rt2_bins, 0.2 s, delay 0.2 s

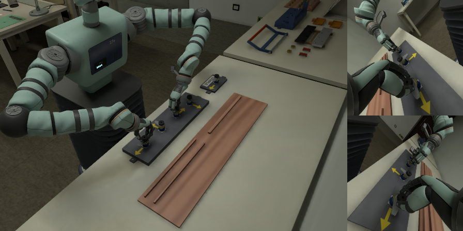R 436 -158 54, 0 -1 -100, 18 98 -1, 17, tips 13 26 104, 20 55 105, 5 55 105. L 436 58 53, 0 1 -100, -11 99 1, 17, tips 14 -25 104, 20 -55 105, 5 -55 105. Base. Camera 991 -681 795, -47 60 -65, 81 58 -5

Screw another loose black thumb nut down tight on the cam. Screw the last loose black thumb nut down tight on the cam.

0 128 129 127 128 127 48 245 128 127 129 128 129 129 128 128 128 129 128 128 128 128 48 247 128 130 128 128 128 128 128 127 128 128 128 128
